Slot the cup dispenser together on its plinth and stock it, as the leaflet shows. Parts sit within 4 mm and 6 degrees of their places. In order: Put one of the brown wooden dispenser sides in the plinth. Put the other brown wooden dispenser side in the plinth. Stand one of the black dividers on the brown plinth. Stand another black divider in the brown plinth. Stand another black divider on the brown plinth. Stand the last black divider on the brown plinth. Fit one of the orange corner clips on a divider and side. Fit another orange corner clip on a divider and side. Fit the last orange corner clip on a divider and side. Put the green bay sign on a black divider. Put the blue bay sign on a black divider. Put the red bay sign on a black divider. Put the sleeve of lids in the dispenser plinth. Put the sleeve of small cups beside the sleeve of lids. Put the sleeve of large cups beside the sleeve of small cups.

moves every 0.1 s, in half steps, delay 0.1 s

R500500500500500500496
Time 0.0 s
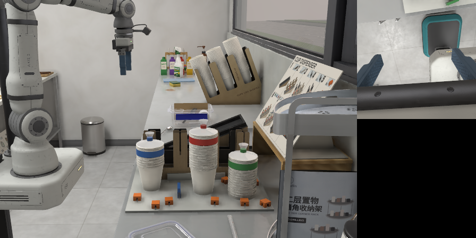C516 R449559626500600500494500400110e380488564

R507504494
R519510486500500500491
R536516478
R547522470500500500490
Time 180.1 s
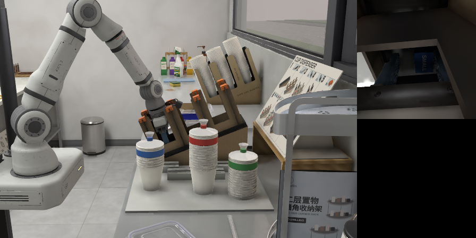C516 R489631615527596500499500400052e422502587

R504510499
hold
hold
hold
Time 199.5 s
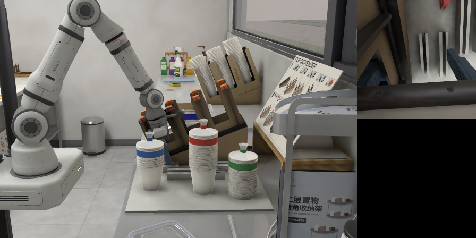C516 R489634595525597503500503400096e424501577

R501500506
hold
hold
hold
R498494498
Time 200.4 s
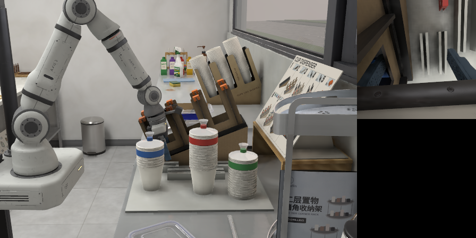C516 R488630595529596503500503400096e420499576

R493444497495502487500
R487444499498502490500
R482442502499500496493
R482444512
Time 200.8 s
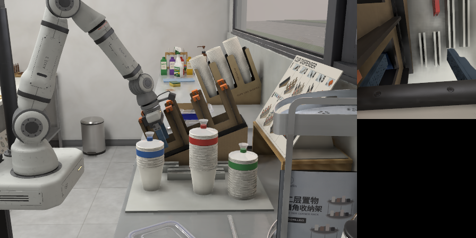C516 R486618595536593500499501400096e409494573

R483454526500500500473
R488472550
R497488570500500500467
R501498580
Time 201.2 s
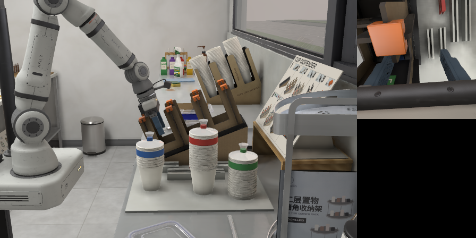C516 R483609602537593500499500400070e400491572

R503506573500500500484
R508522547
R514538519
R515540505
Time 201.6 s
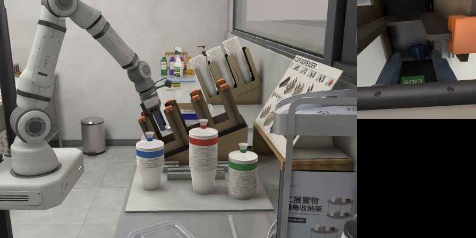C516 R484612615537593500499500400049e405493579

R512532499
R506516501
hold
hold
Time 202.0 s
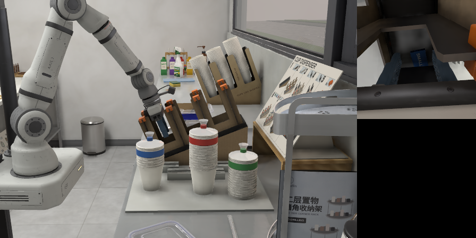C516 R487618615537593500499500400049e410496582

hold
R502510500
R506520499
R506530499499500504500
R504534499500500510500
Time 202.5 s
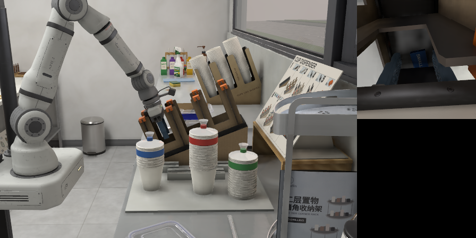C516 R487620615537593500499500400049e412496583

R500538500499498516500
R498538500500498520500
R496534501502500518500
R498528500501500514500
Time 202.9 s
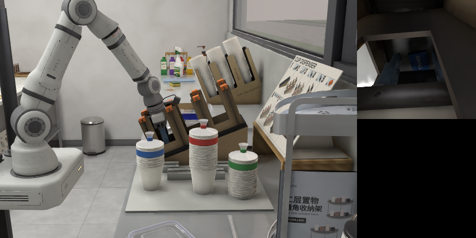C516 R487628615526596500500500400049e419500585

R500520500500500508500
R504516499
R506514499
R504512499
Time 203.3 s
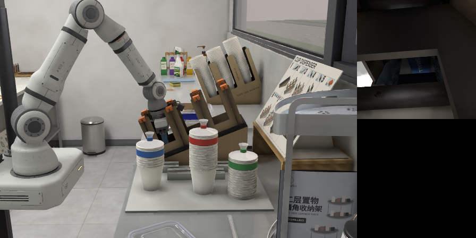C516 R488633615520598500500500400049e424503587

hold
hold
R500500500500500500460
R500500500500500500460
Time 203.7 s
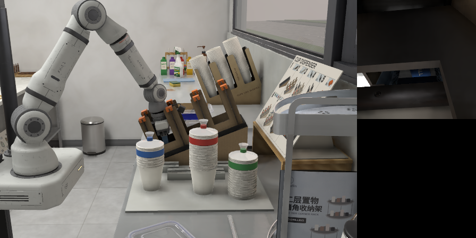C516 R488634615520598500500500400049e425504588

R500500500500500500460
R500500500500500500462
hold
hold
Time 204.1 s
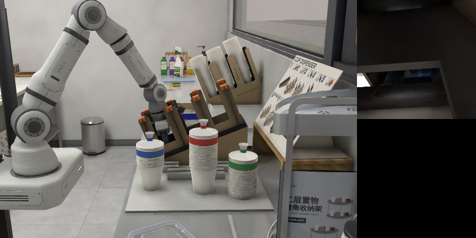C516 R488634615520598500500500400034e425504588

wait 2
R502496500501500496500
R506490501500500492500
R512486499499500486500
R515486501498500482500
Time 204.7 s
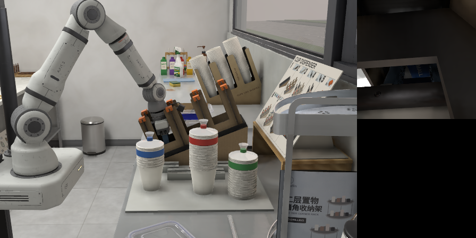C516 R489633615524597500499500400034e424503587

R512484499500500480500
R510482500500500482500
R502474502
R492468502499500496500
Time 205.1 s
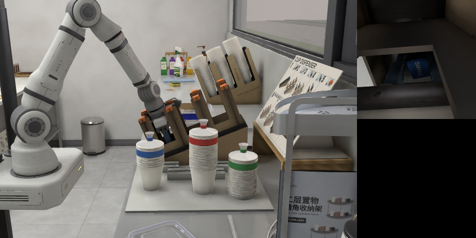C516 R491630615536593500500500400034e421502587

R484460499
R477450499
R475440499
R473432500
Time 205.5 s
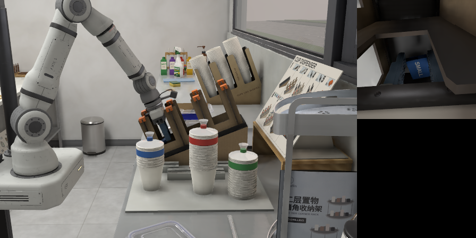C516 R488620615537593500500500400034e414497584

R471428500
R469428500
R471430500
R471430500
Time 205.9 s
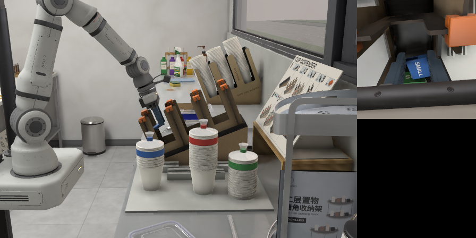C516 R482605615537593500500500400034e401492577

R473430500
R473436500
R480452500
R488468501
